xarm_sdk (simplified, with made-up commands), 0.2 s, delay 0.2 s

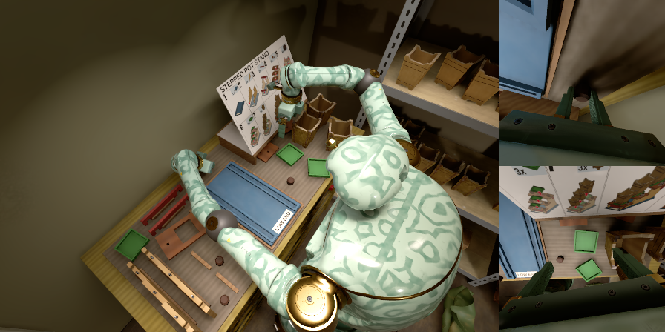R 476 -259 1012, -1 0 -100, 18 -98 0, 110. L 701 -21 831, 13 -56 -82, 97 24 -1, 28. Base. Camera 148 371 1739, 37 -44 -82, -79 -61 -3
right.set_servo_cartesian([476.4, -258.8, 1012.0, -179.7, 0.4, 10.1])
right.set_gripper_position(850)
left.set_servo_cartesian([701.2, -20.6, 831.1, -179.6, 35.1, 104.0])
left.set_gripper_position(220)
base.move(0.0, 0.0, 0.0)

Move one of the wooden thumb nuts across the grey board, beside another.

right.set_servo_cartesian([476.3, -258.6, 1012.1, -179.7, 0.4, 10.1])
left.set_servo_cartesian([675.8, -29.6, 865.8, -179.6, 35.0, 103.5])
left.set_gripper_position(0)
base.move(-0.1, -0.1, 0.0)
